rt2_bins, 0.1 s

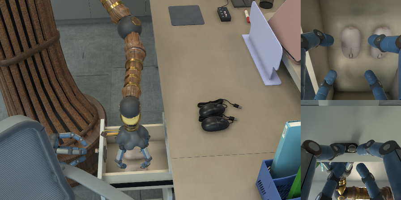R 539 -198 611, 70 69 -19, -40 60 69, 40, tips 0 -30 179, 30 0 178, 0 30 179, -29 0 179. L 735 -83 624, 1 -1 -100, -100 0 -1, 96, tips 0 57 178, 57 0 178, 0 -58 179, -57 0 178. Camera 1442 -749 1818, -50 55 -67, 75 66 -2

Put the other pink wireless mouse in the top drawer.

0 128 128 128 128 128 128 203 128 128 128 128 128 128 128 128 128 128 128 128 128 128 145 129 128 128 130 128 128 128 128 128 128 128 128 128 128 128 128
